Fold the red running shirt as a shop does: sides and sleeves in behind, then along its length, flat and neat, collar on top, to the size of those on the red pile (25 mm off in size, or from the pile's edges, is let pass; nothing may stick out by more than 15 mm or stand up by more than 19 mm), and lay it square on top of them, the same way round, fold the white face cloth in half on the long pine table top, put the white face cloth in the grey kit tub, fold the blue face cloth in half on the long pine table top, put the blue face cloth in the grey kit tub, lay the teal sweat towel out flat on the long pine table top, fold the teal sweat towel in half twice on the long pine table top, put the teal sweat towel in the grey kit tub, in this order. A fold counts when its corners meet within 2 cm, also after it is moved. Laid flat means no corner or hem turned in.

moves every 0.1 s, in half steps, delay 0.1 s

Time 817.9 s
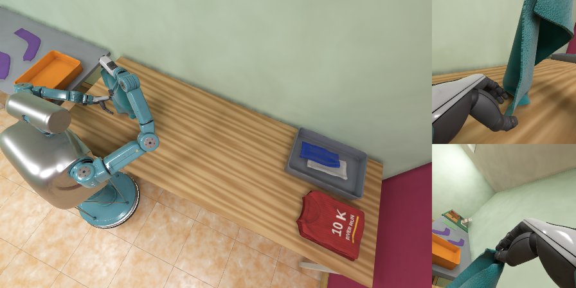C564 R381707450449568552452427549000t516537625i522552626m505550625e437744370 L358810457561570463438512422040t515481624i521425626m504426625e241776457

L518514487500492500500t500501500i500501500m500501500e518538491
L516514488498494501500i500499500e520538490
L517514490498494501500e520534490
L515512491499494503500i500499500e516530492
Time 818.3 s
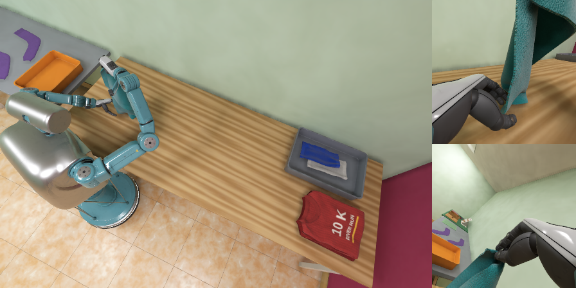C564 R381707450449568552452427549000t516537625i522552626m505550625e437744370 L362813454562570465442511419035t515478624i521428625m504428625e245784455

L509508492e514522492
L506506494e508516493
L503504498e502508496
Le500502500
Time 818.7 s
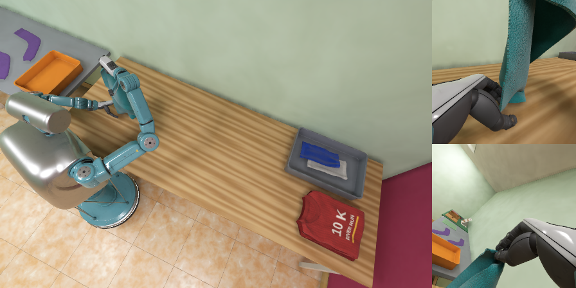C564 R381707450449568552452427549000t516537625i522552626m505550625e437744370 L364815453562571467444511418036t515479624i521427625m504428625e247789454

hold
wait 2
Lt500497500i500504500m500504500
Lt500495500i500505500m500505500
Li500505500m500505500
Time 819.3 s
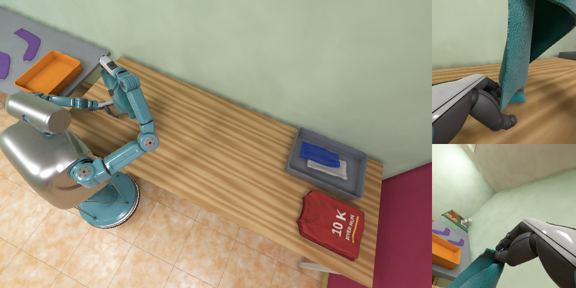C564 R381707450449568552452427549000t516537625i522552626m505550625e437744370 L364815453562571467444511418035t515478624i521428625m504429625e248789454

Lt500496500i500505500m500505500
Lt500497500i500505500m500505500
Lt500497500i500505500m500505500
Lt500496500i500505500m500505500
